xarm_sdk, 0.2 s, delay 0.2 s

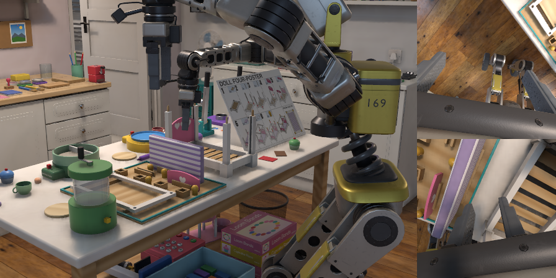R 459 -248 164, 6 2 -100, 10 -100 -1, 35. L 427 282 400, 0 0 -100, 0 -100 0, 110. Base. Camera 199 1369 580, 11 -96 -27, -99 -11 0
right.set_servo_cartesian([459.3, -247.8, 164.0, -179.2, -3.7, 5.4])
right.set_gripper_position(272)
left.set_servo_cartesian([426.7, 282.4, 400.3, 180.0, 0.0, 0.0])
left.set_gripper_position(850)
base.move(0.0, 0.0, 0.0)

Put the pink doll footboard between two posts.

right.set_servo_cartesian([456.9, -152.6, 154.0, -179.7, -1.0, -21.4])
left.set_servo_cartesian([426.8, 282.7, 400.1, 180.0, 0.0, 0.0])
base.move(-0.1, 0.0, 0.0)
